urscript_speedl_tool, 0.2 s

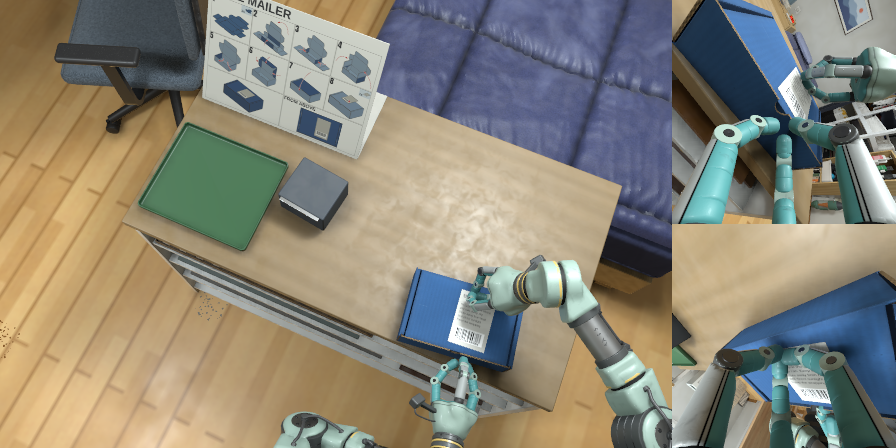R 290 1229 282, -39 91 13, 19 21 -96, 0, tips 0 -9 143, 2 3 141, -8 -1 143. L 251 1245 140, 28 27 92, 8 -96 26, 12, tips 0 15 145, 12 -7 145, -12 -7 145. Base. Camera 2052, 0 94 34, 100 0 0

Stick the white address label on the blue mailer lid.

speedl(in_tool([-0.022, 0.044, -0.001, 0.00, 0.00, 0.00]), a=5) # right
rq_move(255) # right
set_thumb([0.000, 0.000, 0.000]) # right
set_index([0.000, 0.000, 0.000]) # right
set_middle([-0.002, 0.007, 0.001]) # right
speedl(in_tool([-0.002, -0.062, 0.036, -0.12, 0.01, 0.00]), a=5) # left
rq_move(233) # left
set_thumb([0.000, 0.000, 0.000]) # left
set_index([0.007, -0.005, 0.005]) # left
set_middle([-0.007, -0.004, 0.005]) # left
set_base([0.000, 0.000, 0.00])
